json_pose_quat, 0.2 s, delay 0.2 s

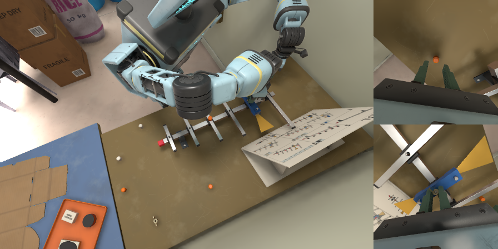R 475 3 124, 0 1 -100, -58 81 1, 16. L 487 245 65, 0 0 -100, 17 -99 0, 36. Base. Camera 539 -465 779, -31 28 -91, 80 59 -9
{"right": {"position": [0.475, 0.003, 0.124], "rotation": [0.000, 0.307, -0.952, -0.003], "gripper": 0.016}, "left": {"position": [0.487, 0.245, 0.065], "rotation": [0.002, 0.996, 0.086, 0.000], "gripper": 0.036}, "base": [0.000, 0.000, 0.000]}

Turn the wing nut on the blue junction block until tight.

{"right": {"position": [0.475, 0.002, 0.125], "rotation": [0.000, 0.283, -0.959, -0.003], "gripper": 0.036}, "left": {"position": [0.486, 0.244, 0.064]}}
